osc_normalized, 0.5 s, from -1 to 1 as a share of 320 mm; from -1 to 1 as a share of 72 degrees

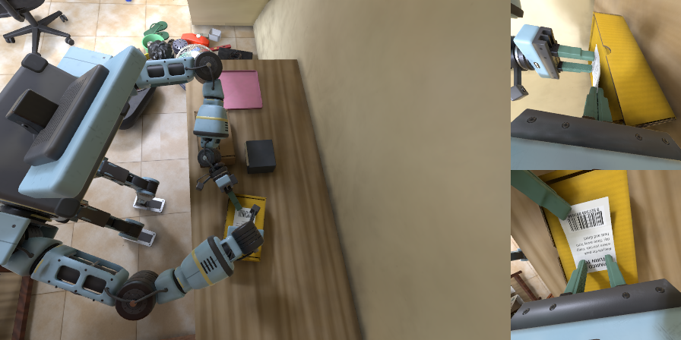R 627 -67 86, -2 17 -99, 99 13 0, 34. L 587 23 88, 70 -67 -24, -3 30 -95, 0. Base. Camera 585 -210 1022, 3 38 -92, 97 22 12

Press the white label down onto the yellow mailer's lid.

[0.000, 0.000, -0.023, 0.000, 0.000, 0.000, 0.39, -0.040, 0.035, 0.020, 0.000, 0.000, 0.000, 0.73, 0.000, 0.000, 0.000]
